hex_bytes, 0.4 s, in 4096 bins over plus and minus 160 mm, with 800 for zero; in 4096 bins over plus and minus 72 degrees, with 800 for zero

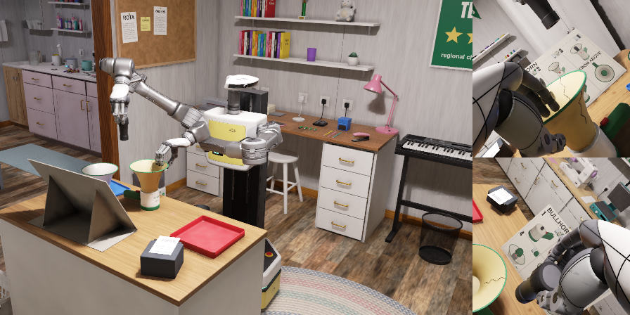R -464 489 1825, 0 100 0, -8 0 -100, 34, tips 15 26 134, 25 77 135, 5 75 135, -11 46 60. L -301 692 1851, -36 87 -34, 64 50 58, 33, tips 15 -26 134, 25 -75 135, 6 -75 135, -11 -76 131. Base. Camera 881, 1 33 94, 100 -3 0

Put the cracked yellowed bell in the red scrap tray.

800800800800800800D108008008008008008008077FE7EC800800800809807A23800800800AF5800800800800800800800800800800800800800800800
